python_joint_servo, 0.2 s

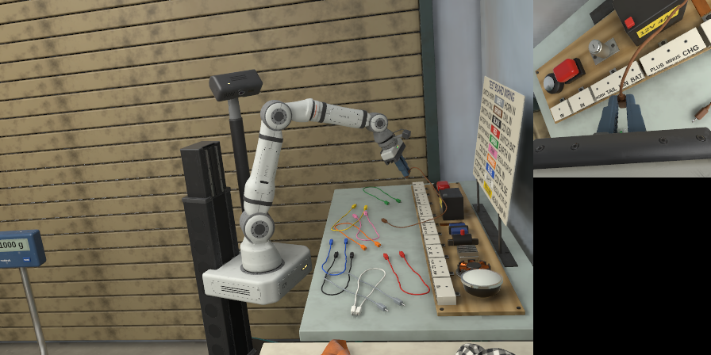R joints -42 12 97 -2 45 47, 494 386 980, 35 28 -89, -1 -95 -30, 11. Torso joints 307. Base. Camera 1146 -1566 1534, -53 81 -25, 85 51 -12
arm.servo_j([-0.738, 0.204, 1.691, -0.042, 0.781, 0.827])
arm.gripper.move(0.011)
torso.move(0.307)
base.move(0.000, 0.000, 0.000)

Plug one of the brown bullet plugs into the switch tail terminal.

arm.servo_j([-0.825, 0.222, 1.722, -0.321, 0.604, 0.859])
arm.gripper.move(0.000)
